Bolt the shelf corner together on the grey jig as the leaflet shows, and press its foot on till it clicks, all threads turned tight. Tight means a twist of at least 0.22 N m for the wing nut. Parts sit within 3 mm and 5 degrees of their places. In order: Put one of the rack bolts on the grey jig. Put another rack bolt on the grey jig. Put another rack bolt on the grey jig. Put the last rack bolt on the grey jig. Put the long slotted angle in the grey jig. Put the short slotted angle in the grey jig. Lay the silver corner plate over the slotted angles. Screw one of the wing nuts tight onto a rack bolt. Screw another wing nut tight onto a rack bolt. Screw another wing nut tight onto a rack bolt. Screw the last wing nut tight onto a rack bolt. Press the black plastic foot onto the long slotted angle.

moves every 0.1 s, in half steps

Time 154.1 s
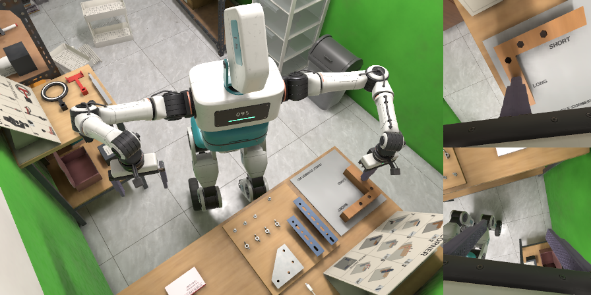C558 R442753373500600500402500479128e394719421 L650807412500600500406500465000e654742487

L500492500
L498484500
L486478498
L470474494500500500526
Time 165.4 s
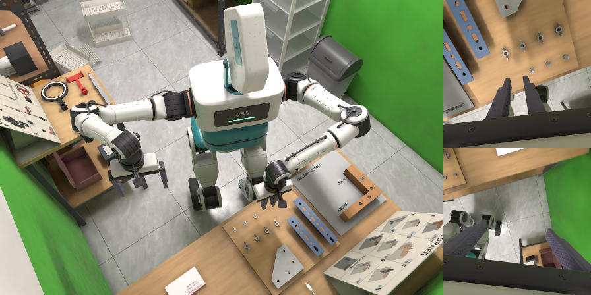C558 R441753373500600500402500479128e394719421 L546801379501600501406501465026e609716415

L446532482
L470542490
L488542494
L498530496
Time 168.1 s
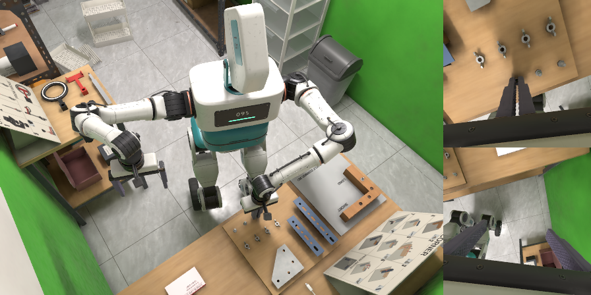C558 R442753373500600500402500479128e394719421 L539819376500600500406500465006e602726408

L500490500
L500474500e500480506
L500452500
L510438502
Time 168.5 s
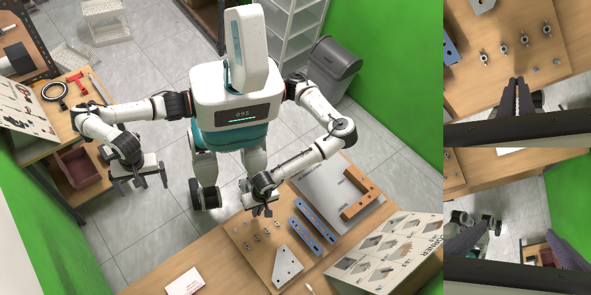C558 R441753373500600500402500479128e394720421 L539811376500600500406500466006e602722410

L526434506
L548446510
L572468516e560480536
L588486520e572488544
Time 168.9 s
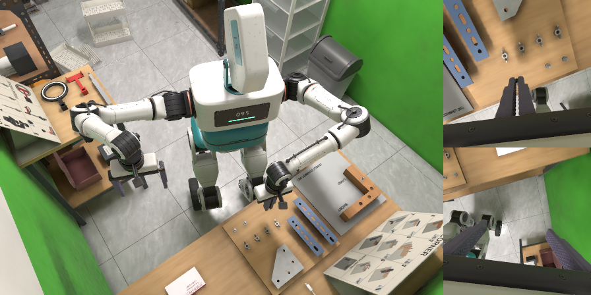C558 R442753373500600500402500478128e394719421 L551801379500600499406499466006e612717416

L600496522e578500550
L604500522e578506556
L604500522e574508562
L606500524e570510566
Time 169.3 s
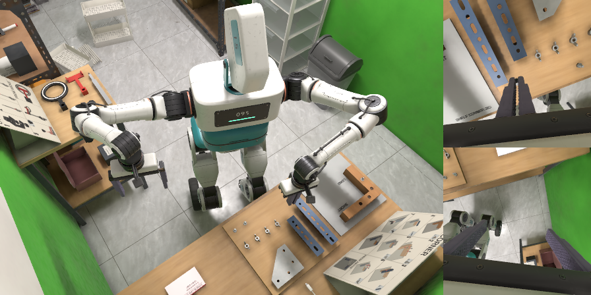C558 R442753373500600500402500479128e394719421 L574801384499600500406499466006e629717429

L606500524e564514568
L606500522e556514570
L604500522
L604500522
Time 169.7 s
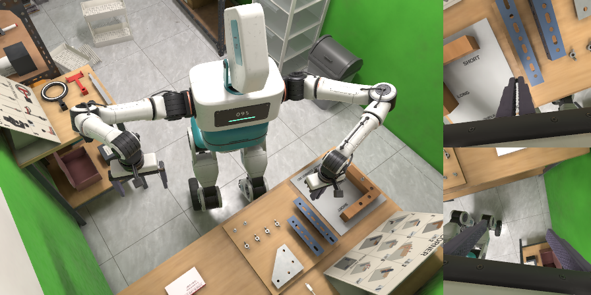C558 R442753373500600500402500479128e394719421 L597801389499600500406499466006e643721445

L604500522
L606500522
L606500522e526522566
L604500524e520518562
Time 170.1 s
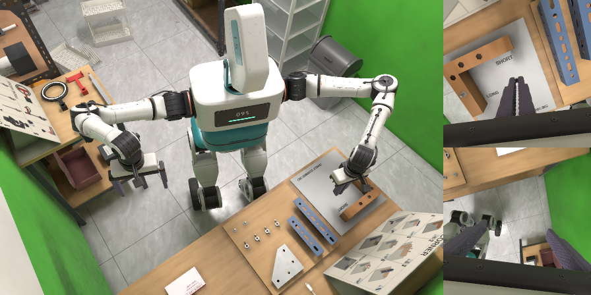C558 R442753373500600500402500479128e394719421 L621801394499600500406499466006e651727461

L604500522
L606500522
L606500522
L598504522
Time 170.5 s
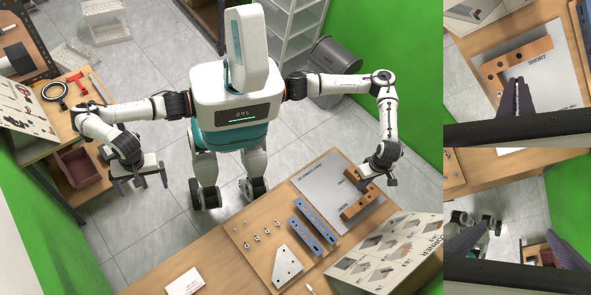C558 R442753373500600500402500479128e394719421 L644801399499600500406499466006e654733473

L588508520
L570516514
L546524508
L524524504
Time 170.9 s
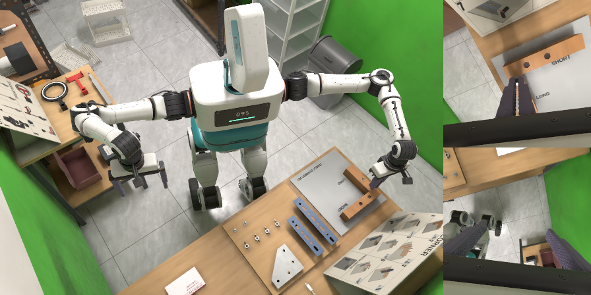C558 R442753373500600500402500479128e394719421 L657805402500600500406500466006e654736477

L508518502
L502512500
hold
hold
hold
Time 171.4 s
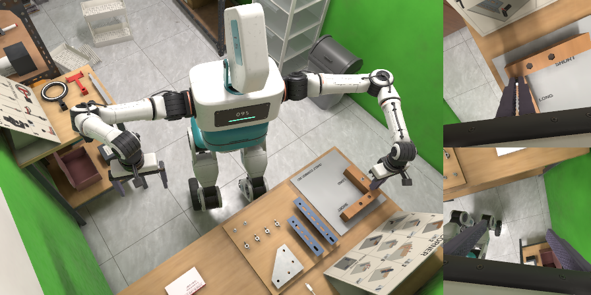C558 R442753373500600500402500479128e394719421 L657807402500600500406500466006e654737477

L498500500500498500500
L498502500
L498504500
L498506500
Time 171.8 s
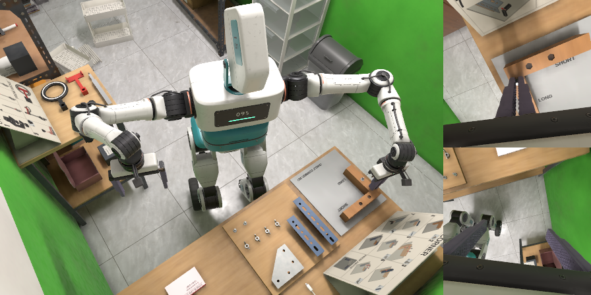C558 R442753373500600500402500479128e394719421 L657808402500600500406500465006e655737477

L500508500
L500508500
L500508500
L500506500
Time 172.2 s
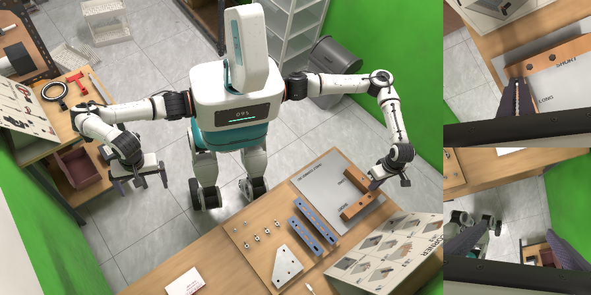C558 R442753373500600500402500479128e394719421 L657809402500600500406500465006e655737477

L500504500
hold
hold
L500502500500500500514
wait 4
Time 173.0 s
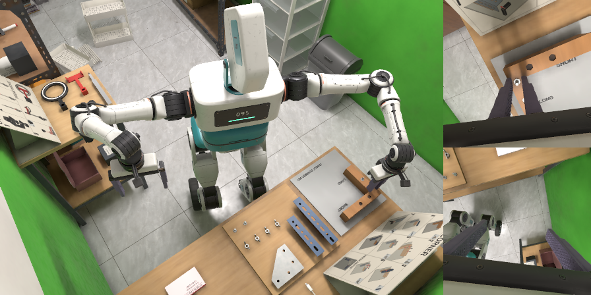C558 R442753373500600500402500479128e394719421 L657810402500600500406500465020e655737477

hold
L500496500
L500488500
L496476498e498486498
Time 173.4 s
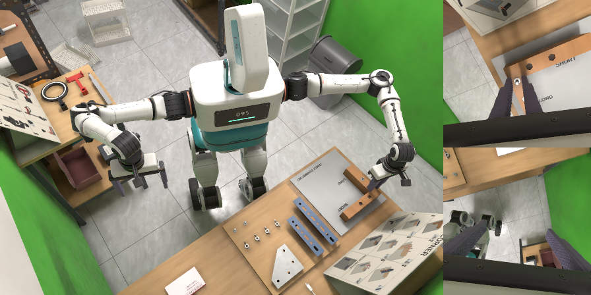C558 R442753373500600500402500479128e394719421 L657808402500600500406500465020e655737477

L488466496e498482496
L470464492500500500506e498486490
L450470488
L428480482
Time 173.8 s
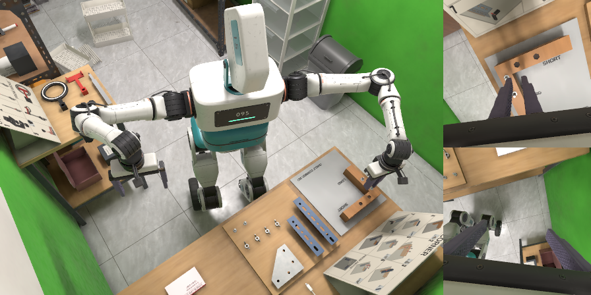C558 R442753373500600500402500479128e394719421 L649801400500600500406500465020e654734476

L410492478
L402498474
L398500474
L396500474e484472444
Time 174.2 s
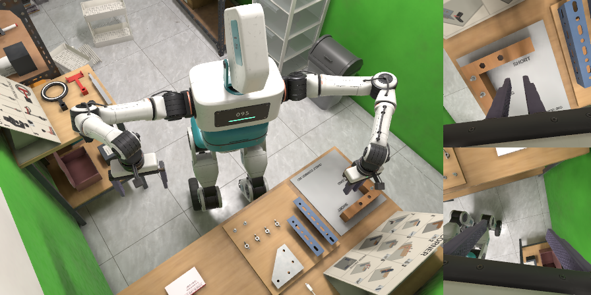C558 R442753373500600500402500479128e394719421 L627800394501600500406501465026e652730467

L398500476e480470442
L398500474e476472438
L398500474e472476436
L398500474e464474432
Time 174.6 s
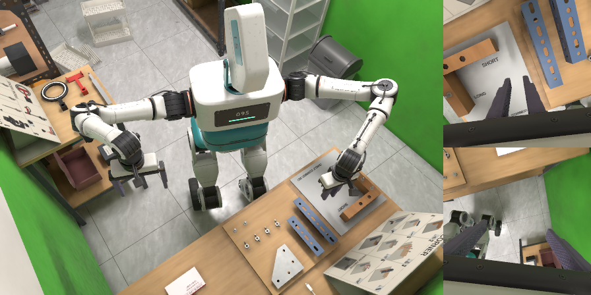C558 R442753373500600500402500479128e394719421 L604800389501600500406501465026e647723452

L398500474
L398500474
L398500474
L398500474e442484432
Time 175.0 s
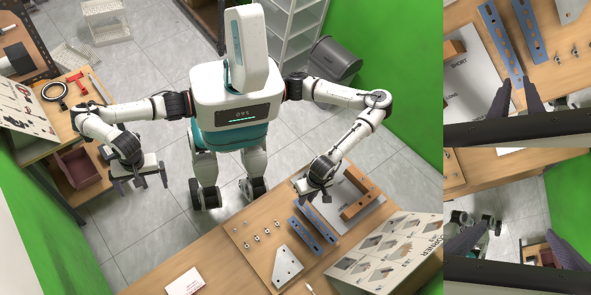C558 R442753373500600500402500479128e394719421 L582800383501600500406501465026e636719436

L398500474e436484436
L400500474e432490438
L398500474e428494442
L398500474e424496446
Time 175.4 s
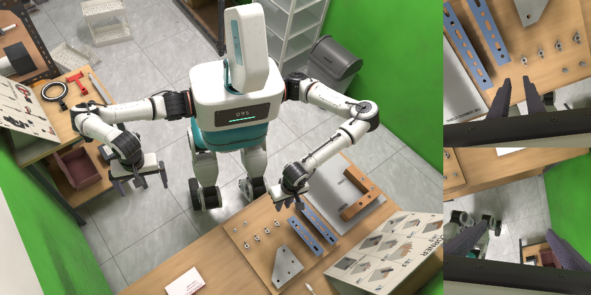C558 R442753373500600500402500479128e394719421 L559800377501600500406501465026e620716422

L398500474e420500450
L400500474500502502500e418504456
L402502474e416508462
L412510478e424514468
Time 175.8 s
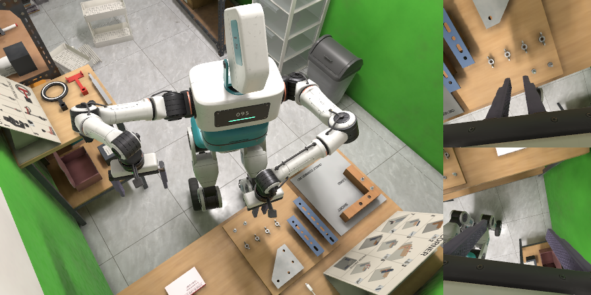C558 R442753373500600500402500479128e394719421 L537801371500600501406501465026e602717411

L428520482e436516476
L452532486
L474544492
L490540496
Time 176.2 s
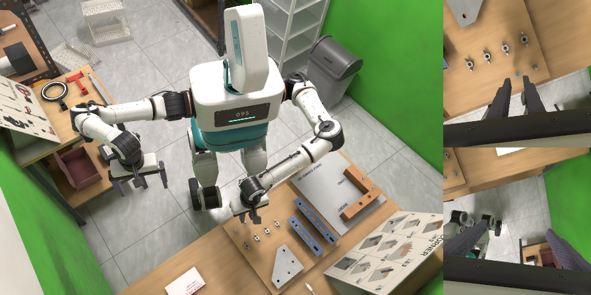C558 R442753373500600500402500479128e394719421 L528809369500600501406501465026e591722407

L498528500
L500516500
hold
hold
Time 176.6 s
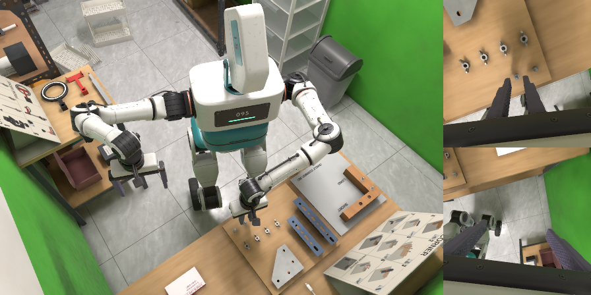C558 R442753373500600500402500479128e394719421 L528812369500600500406500465026e590724406

hold
L502508500
L502516500
L502524500
L500528500
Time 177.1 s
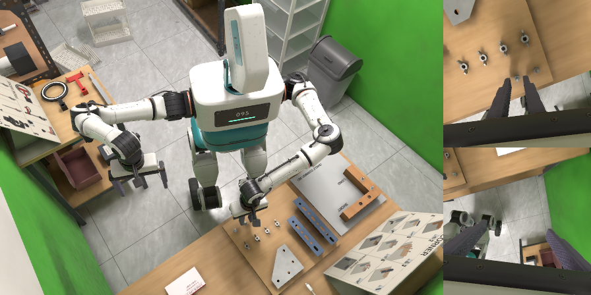C558 R442753373500600500402500479128e394719421 L528815369500600500406500465026e591726406

L500524500
L500518500
hold
hold
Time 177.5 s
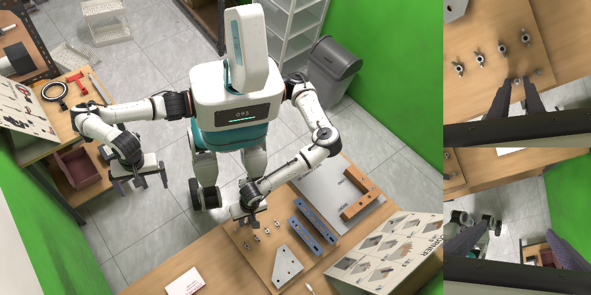C558 R442753373500600500402500479128e394719421 L528819369500600500406500465026e590728405

L500500500500500500474
hold
hold
hold
hold
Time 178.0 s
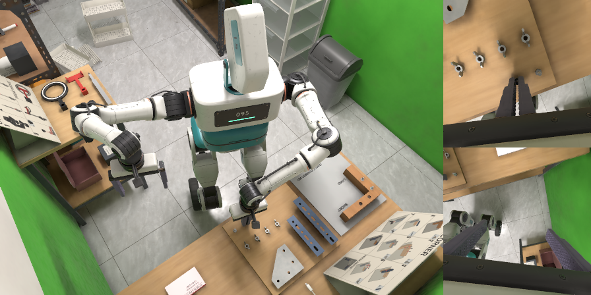C558 R442753373500600500402500479128e394719421 L528819369500600500406500465006e590728405

hold
hold
L500492500
L500482500
L502462500e502474506
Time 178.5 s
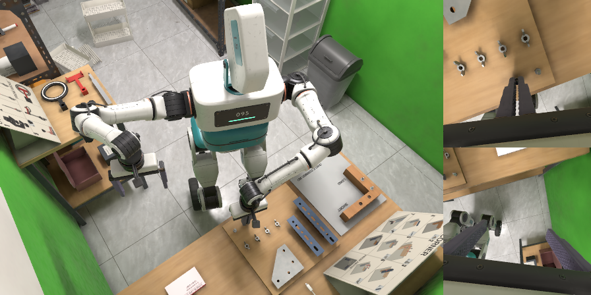C558 R442753373500600500402500479128e394719421 L528816369500600500406500465006e591727405

L504442500
L518434504
L538440508
L566458512
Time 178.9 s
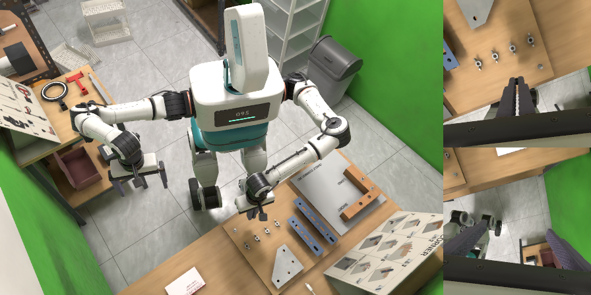C558 R441753373500600500402500479128e394719421 L534803370500600500406500466006e596720408

L586478518e574478532
L600492520
L606496520
L610500520
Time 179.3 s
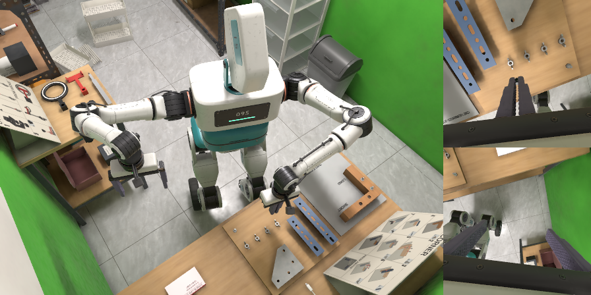C558 R442753373500600500402500479128e394719421 L557801374499600500406499466006e614717417

L610502522e578500554
L610500522
L608498520
L608500520
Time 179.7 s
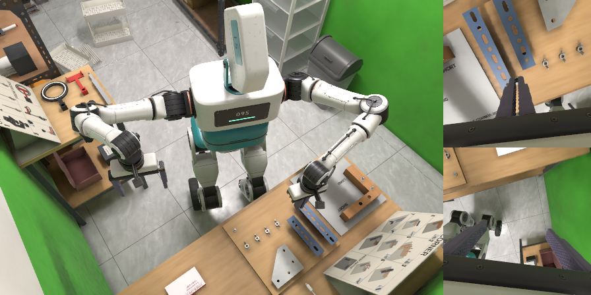C558 R442753373500600500402500479128e394719421 L581801379499600500406499466006e631719430

L610502520e558512566
L610500520500500498500e550508568
L608500520
L608500520
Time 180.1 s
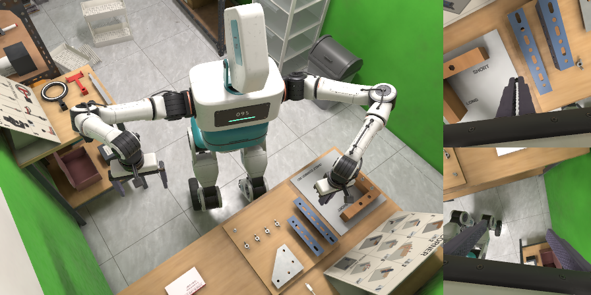C558 R442753373500600500402500479128e394719421 L605801384499600500406499466006e643722446

L610500520
L610500520
L610500520e522516554
L608500522e518514550
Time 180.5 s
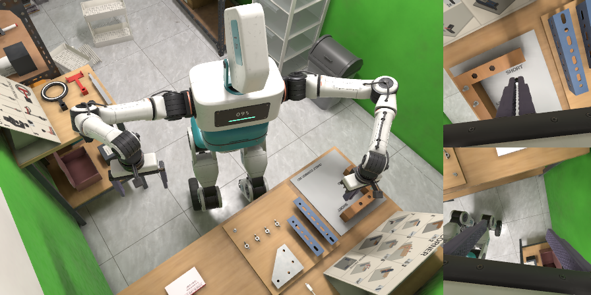C558 R442753373500600500402500479128e394719421 L629801389499600500406499466006e650727459

L606500520e514514544
L598506518
L586512516
L562520512
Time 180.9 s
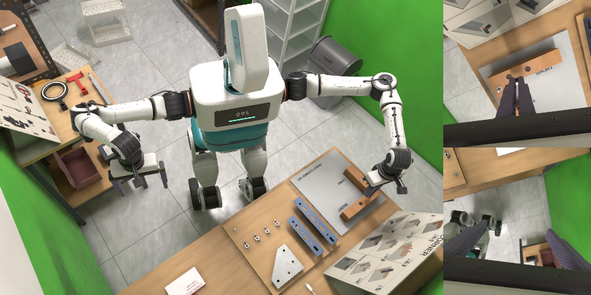C558 R442753373500600500402500479128e394719421 L649803393499600500406499466006e653731467

L538524506
L516522502
L504516500
L500508500
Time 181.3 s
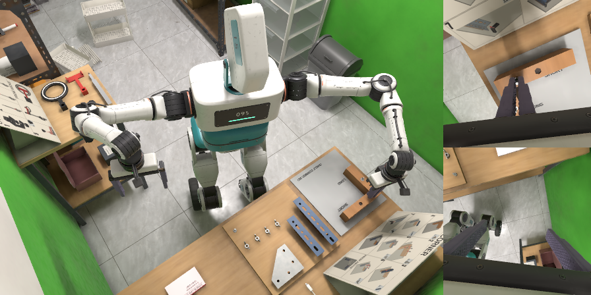C558 R442753373500600500402500479128e394719421 L653807393500600500406500466006e653733468

hold
hold
L498502498
L498504498
L498506500
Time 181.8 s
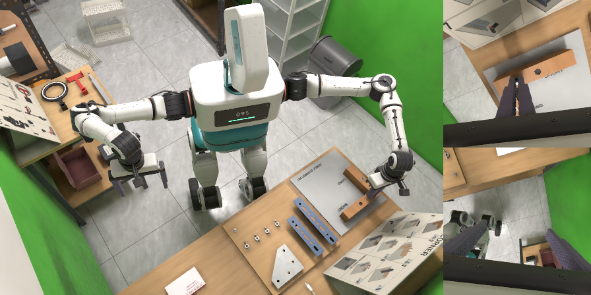C558 R442753373500600500402500479128e394719421 L653808393500600500406500466006e653733468

L498506500
L500508500
L500508500
L500508500
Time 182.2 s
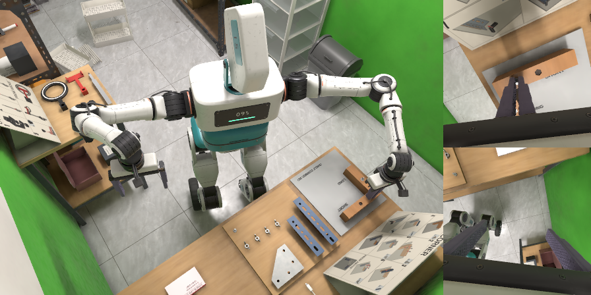C558 R442753373500600500402500479128e394719421 L652809393500600500406500465006e653734468

L500506500
hold
hold
L500504500500500500514
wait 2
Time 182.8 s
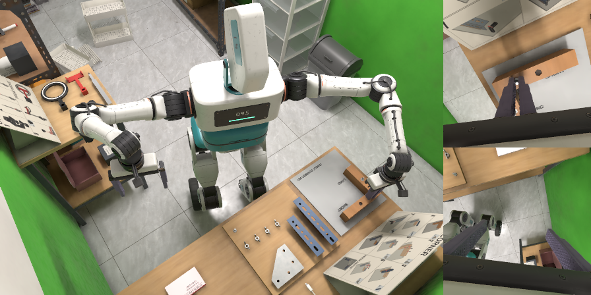C558 R442753373500600500402500479128e394719421 L652810393500600500406500466019e653734468

hold
L500498500
L500492500
L498482500
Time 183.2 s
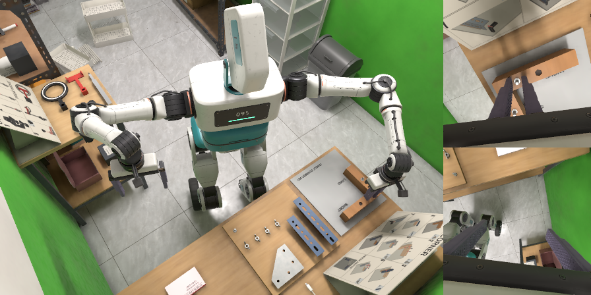C558 R442753373500600500402500479128e394719421 L652809393500600500406500466020e653734468

L490470498
L480464496500500500506
L458466490
L434474484e492478478
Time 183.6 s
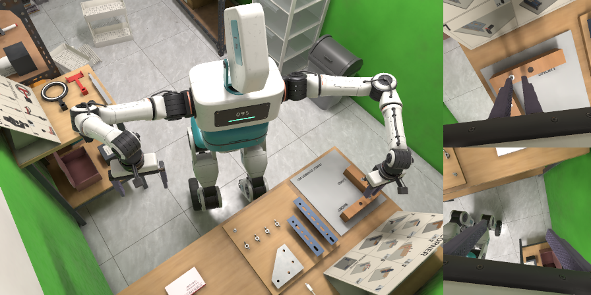C558 R442753373500600500402500479128e394719421 L647802392500600500406500465020e653732467

L414486480e488472466
L400496478
L394500476
L394500476
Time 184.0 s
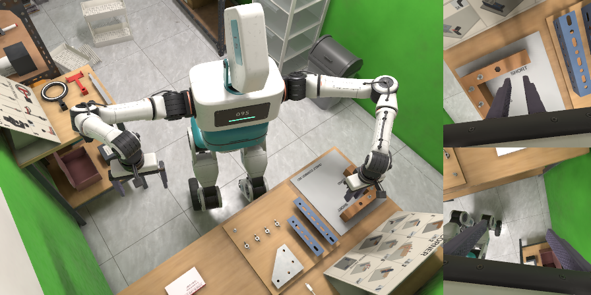C558 R442753373500600500402500479128e394719421 L627800387501600500406501465026e650727458

L394500476
L394500476e468476440
L394500476e462478436
L396500476e458480436
